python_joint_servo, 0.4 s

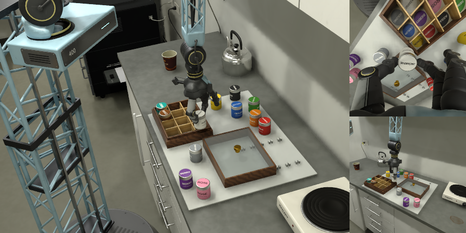R joints -32 63 1 121 -4 -6 -47, 455 271 154, 0 4 -100, 10 99 4, 44, tips 0 -35 176, 30 98 175, 0 32 178, -30 95 176. Torso joints 915. Base. Camera 1079 -1110 1204, -39 72 -57, 91 41 -10
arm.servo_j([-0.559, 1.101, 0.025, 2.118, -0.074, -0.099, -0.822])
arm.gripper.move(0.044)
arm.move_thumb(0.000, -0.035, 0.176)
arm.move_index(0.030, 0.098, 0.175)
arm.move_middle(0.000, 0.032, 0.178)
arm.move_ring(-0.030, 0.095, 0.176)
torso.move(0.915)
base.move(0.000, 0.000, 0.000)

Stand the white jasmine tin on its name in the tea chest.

arm.servo_j([-0.693, 1.108, 0.050, 2.263, 0.070, -0.251, -0.821])
arm.gripper.move(0.029)
arm.move_thumb(0.000, -0.020, 0.172)
arm.move_middle(0.000, 0.011, 0.172)
arm.move_ring(-0.030, 0.094, 0.176)
